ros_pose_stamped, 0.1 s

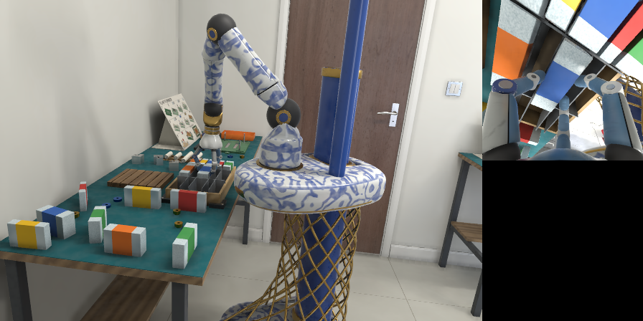R 190 -312 881, 3 -2 -100, -82 57 -4, 47, tips 0 -39 147, 22 16 145, -23 16 145. Base. Camera 732 1012 1342, -44 -85 -28, -89 45 5
pose: {position: {x: 0.1903, y: -0.3116, z: 0.8805}, orientation: {x: -0.465, y: 0.885, z: -0.017, w: 0.010}}
gripper: {position: 0.0470}
thumb: {thumb_x: 0.0000, thumb_y: -0.0388, thumb_z: 0.1469}
index: {index_x: 0.0223, index_y: 0.0165, index_z: 0.1452}
middle: {middle_x: -0.0227, middle_y: 0.0165, middle_z: 0.1448}
base: {forward: 0.0000, left: 0.0000, turn_left: 0.000}

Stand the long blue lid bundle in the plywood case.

pose: {position: {x: 0.1896, y: -0.3111, z: 0.8775}, orientation: {x: -0.465, y: 0.885, z: -0.019, w: 0.011}}
gripper: {position: 0.0321}
thumb: {thumb_x: 0.0000, thumb_y: -0.0281, thumb_z: 0.1440}
index: {index_x: 0.0172, index_y: 0.0097, index_z: 0.1430}
middle: {middle_x: -0.0187, middle_y: 0.0103, middle_z: 0.1436}
